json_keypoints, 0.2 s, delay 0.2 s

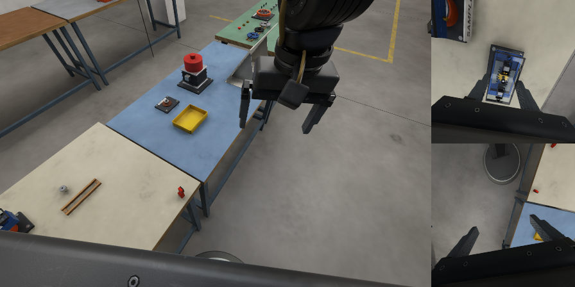R 379 -75 493, 0 0 -100, 0 100 0, 110. L 177 777 107, 0 0 -100, 43 90 0, 57. Camera 123 9 762, 59 7 -81, 12 -99 0
{"right": {"points": [379.4, -74.7, 613.1, 379.3, -139.7, 493.1, 379.4, -9.7, 493.1]}, "left": {"points": [176.6, 776.6, 226.6, 193.2, 811.3, 106.7, 160.5, 741.9, 106.6]}}

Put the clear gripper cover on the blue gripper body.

{"right": {"points": [379.5, -74.9, 613.0, 379.4, -139.8, 493.0, 379.5, -9.8, 493.0]}, "left": {"points": [176.1, 776.6, 209.9, 190.5, 807.0, 90.0, 162.1, 746.5, 89.8]}}
